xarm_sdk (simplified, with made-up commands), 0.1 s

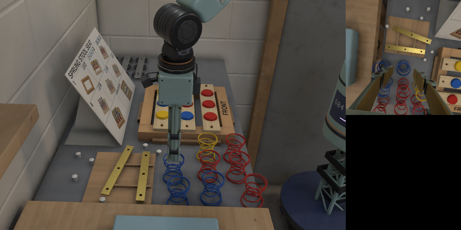R 911 210 983, 0 -1 -100, -30 -96 1, 75. Base. Camera 1137 931 1575, -24 -80 -55, -96 28 2
arm.set_servo_cartesian([910.8, 209.8, 982.7, 179.5, 0.1, -17.2])
arm.set_gripper_position(362)
base.move(0.0, 0.0, 0.0)

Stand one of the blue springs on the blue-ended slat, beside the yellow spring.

arm.set_servo_cartesian([910.4, 209.7, 976.1, 180.1, 0.0, -17.2])
base.move(0.1, 0.1, 0.0)
